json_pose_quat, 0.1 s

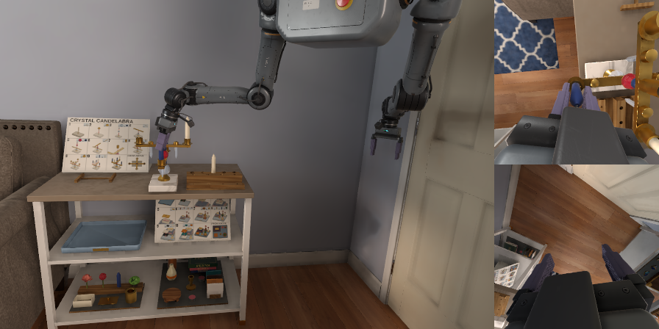R 533 -33 948, 0 0 -100, 0 -100 0, 94. L -146 652 955, -18 23 -95, 83 56 -2, 27. Base. Camera -938 -453 1225, 75 61 -24, 64 -77 5
{"right": {"position": [0.533, -0.033, 0.948], "rotation": [0.000, -1.000, 0.000, 0.000], "gripper": 0.094}, "left": {"position": [-0.146, 0.652, 0.955], "rotation": [0.138, -0.463, -0.874, -0.061], "gripper": 0.027}, "base": [0.000, 0.000, 0.000]}

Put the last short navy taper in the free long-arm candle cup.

{"left": {"position": [-0.146, 0.652, 0.954], "rotation": [0.138, -0.463, -0.873, -0.060], "gripper": 0.038}}
